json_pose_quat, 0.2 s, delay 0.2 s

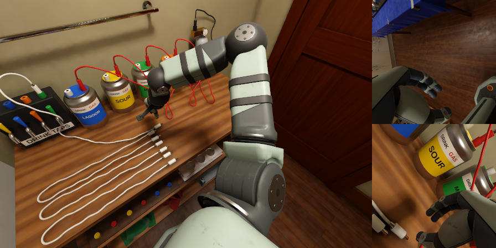R 504 -333 95, -1 -10 -99, 96 -28 2, 27, tips 12 19 105, 20 59 105, 5 59 105, -8 34 55. L 127 451 243, -6 -59 -81, 76 -55 35, 27, tips 13 -20 104, 20 -59 105, 5 -59 106, -8 -34 55. Base. Head -51 50. Camera 102 -60 583, 41 -50 -77, -77 -64 0
{"right": {"position": [0.504, -0.333, 0.095], "rotation": [0.037, 0.798, 0.600, -0.036], "gripper": 0.027, "thumb": [0.012, 0.019, 0.105], "index": [0.020, 0.059, 0.105], "middle": [0.005, 0.059, 0.105], "ring": [-0.008, 0.034, 0.055]}, "left": {"position": [0.127, 0.451, 0.243], "rotation": [0.269, 0.868, 0.388, -0.154], "gripper": 0.027, "thumb": [0.013, -0.020, 0.104], "index": [0.020, -0.059, 0.105], "middle": [0.005, -0.059, 0.106], "ring": [-0.008, -0.034, 0.055]}, "base": [0.000, 0.000, 0.000], "head": [-0.882, 0.872]}

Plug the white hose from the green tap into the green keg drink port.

{"right": {"position": [0.504, -0.332, 0.070], "rotation": [0.040, 0.789, 0.611, -0.060], "thumb": [0.012, 0.020, 0.105], "ring": [-0.008, 0.033, 0.055]}, "left": {"rotation": [0.269, 0.868, 0.388, -0.155], "thumb": [0.012, -0.019, 0.104], "middle": [0.006, -0.060, 0.105]}}
